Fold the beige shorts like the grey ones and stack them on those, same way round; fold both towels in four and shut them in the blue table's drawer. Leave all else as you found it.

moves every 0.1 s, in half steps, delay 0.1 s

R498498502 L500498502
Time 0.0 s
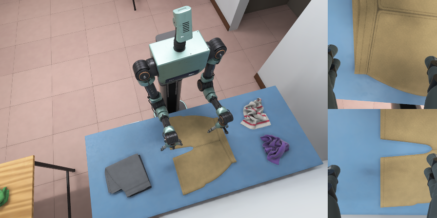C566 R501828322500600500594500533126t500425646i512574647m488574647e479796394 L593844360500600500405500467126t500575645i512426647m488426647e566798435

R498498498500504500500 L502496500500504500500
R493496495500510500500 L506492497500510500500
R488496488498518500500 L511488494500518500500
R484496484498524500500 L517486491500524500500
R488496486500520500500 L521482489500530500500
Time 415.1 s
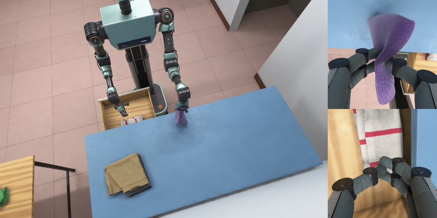C566 R401866402524594477521472406000t500497642i512504646m488502646e368789489 L521810388500600500404500473004t500510643i512491646m488489644e501772462

R491456509507500493500t500497501
R493466507505498493500m500503501
R497482505t500497501
Rt500497501
hold
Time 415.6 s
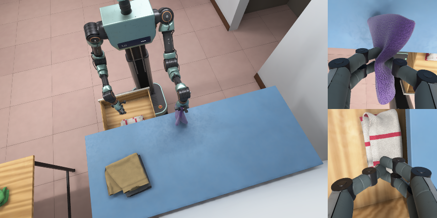C566 R400858404529594483520476405000t500496642i512505646m488502646e360788489 L521810388500600500404500472004t500510643i512491646m488489644e501772462

Rt500496501
hold
Rm500503501
Rt500499500i500499500m500501500 L505498505
Rt500511494i500490495m500491495 L516498510
Rt500521488i500483491m500483491 L529498516
Rt500522487i500482490m500482490 L537498521
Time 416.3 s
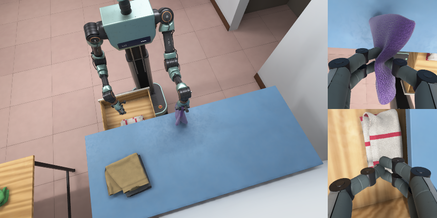C566 R400858404529594483520476405000t500496641i512503645m488502645e360788489 L523810389500600500404500472004t500510643i512491646m488489644e502773463

Rt500514493i500489494m500488494 L544498524
Rt500506497i500494497m500494497 L548498525
Rt500499500i500499500m500499500 L550496527
Rt500494502i500504501m500504501 L550496527
Ri500503501m500503501 L550498527
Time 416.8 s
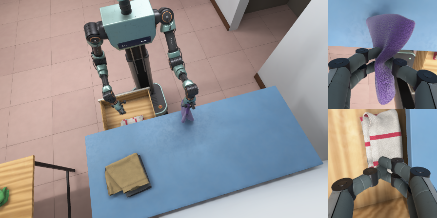C566 R400858404529594482520476405000t500498641i512503645m488502646e360788489 L535810395500600500404500472004t500510643i512491646m488489644e511774467

L550498527
L550498527
L550498525
Rt500505498i500495498m500495498 L548498525
Rt500516492i500487494m500487494 L544496524
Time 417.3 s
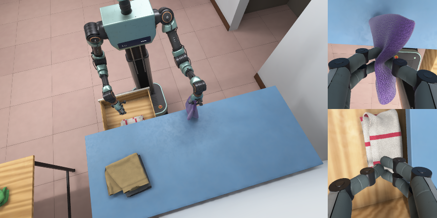C566 R400858404529594482520476405000t500495642i512505646m488504646e360788489 L549810402500600500404500473004t500510643i512491646m488489644e523774474

Rt500522487i500481490m500481490 L535496519
Rt500515491i500488493m500487493 L528498514500500498500
Rt500506497i500494497m500494497 L518498510
Rt500499500i500499500m500499500
Rt500494502i500503501m500503501
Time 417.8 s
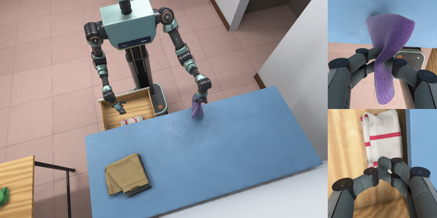C566 R400858404529594482520476405000t500499641i512502645m488502645e360788489 L555810405500600500404500473004t500510643i512491646m488489644e528773476

Ri500503501m500503501
hold
hold
hold
Rt500504498i500496498m500496498 B499498500
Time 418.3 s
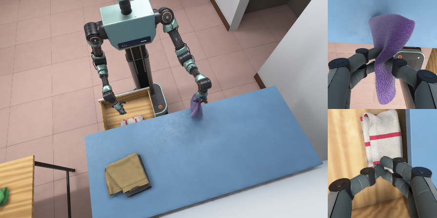C566 R400858404529594482520476405000t500494642i512505646m488505646e360788489 L555809405500600500404500473004t500510643i512491646m488489644e528773476

Rt500515493i500488494m500487494 B496493500
Rt500523486i500481489m500481489 B492486500
Rt500515491i500487493m500487493 L493494505500500500500 B487479500
Rt500507496i500493497m500493497 B483472500
Rt500499500i500499500m500499500 B479465500
